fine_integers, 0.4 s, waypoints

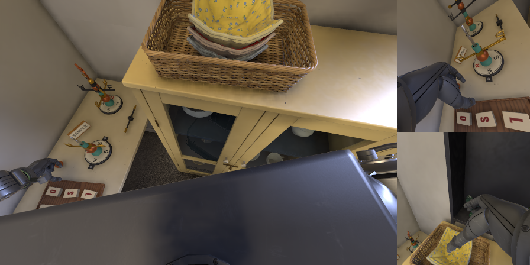R 395 -188 814, 31 59 -74, 94 -30 16, 81, tips 13 -10 103, 18 89 104, 3 90 105, -11 90 102, -24 88 86. L 323 494 133, -12 -3 -99, -98 -17 12, 27, tips 13 -12 104, 13 -66 105, 6 -37 62, -8 -34 56, -18 -33 49. Base. Camera 111 -10 751, 41 -8 -91, -19 -98 0
39534,-18802,81420,-21195,-16519,-9371,8060,1256,-1038,10328,1775,8900,10427,331,8963,10528,-1055,8992,10217,-2367,8785,8575,32321,49444,13283,23282,-19570,-1115,2667,1262,-1230,10449,1270,-6617,10513,563,-3698,6223,-844,-3366,5561,-1819,-3323,4867,0,0,0

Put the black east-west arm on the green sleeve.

39519,-18794,81430,-21192,-16515,-9376,8060,1252,-1034,10329,1776,8898,10428,330,8961,10528,-1056,8989,10218,-2367,8783,8577,22688,51526,12030,16617,-24751,-6544,2627,1278,-1274,10448,1272,-6635,10515,565,-3699,6233,-846,-3396,5490,-1799,-3325,4953,1,-3,-1
